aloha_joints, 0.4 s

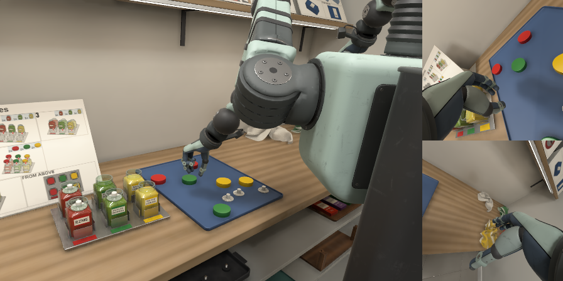R joints 153 25 62 115 66 -15 -3, 462 -105 396, 0 0 -100, 100 0 0, 81, tips 13 -10 103, 18 89 104, 3 90 105, -11 90 102. L joints 128 -9 -5 137 24 26 66, 376 318 104, -2 0 -100, -60 -80 1, 24, tips 13 -21 104, 20 -58 106, 5 -58 105, -9 -34 55. Torso joints 770. Base. Camera -428 333 485, 94 -6 -33, -4 -100 7
[2.241, -0.159, -0.094, 2.390, 0.415, 0.457, 1.148, 0.30, 0.013, -0.021, 0.104, 0.020, -0.058, 0.106, 0.005, -0.058, 0.105, -0.009, -0.034, 0.055, 2.676, 0.437, 1.084, 2.005, 1.147, -0.261, -0.050, 1.00, 0.013, -0.010, 0.103, 0.018, 0.089, 0.104, 0.003, 0.090, 0.105, -0.011, 0.090, 0.102, 0.770, 0.000, 0.000, 0.000]

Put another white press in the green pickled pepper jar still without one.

[2.117, -0.204, 0.287, 2.281, 0.784, 0.329, 1.397, 0.30, 0.013, -0.021, 0.104, 0.020, -0.058, 0.106, 0.005, -0.058, 0.105, -0.009, -0.034, 0.055, 2.678, 0.438, 1.085, 2.003, 1.148, -0.264, -0.053, 1.00, 0.013, -0.010, 0.103, 0.018, 0.089, 0.104, 0.003, 0.090, 0.105, -0.011, 0.090, 0.102, 0.769, 0.000, 0.000, 0.000]
